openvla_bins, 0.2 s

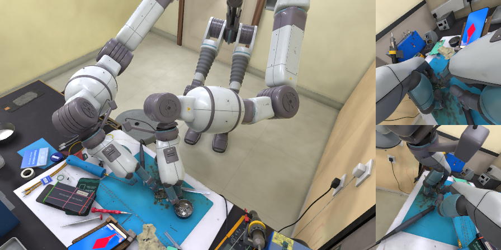R -163 159 769, 14 59 79, 68 52 -51, 0, tips 44 96 117, 40 137 148, 8 50 80. L -62 192 751, -8 70 71, -39 -68 62, 12, tips 24 -37 133, 25 -85 135, 8 -54 92. Camera 675, 8 -70 -71

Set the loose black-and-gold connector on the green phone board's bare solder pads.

128 128 128 128 128 128 0 128 128 128 128 129 128 128 128 128 130 121 121 128 128 128 23 128 128 128 128 130 128 128 128 128
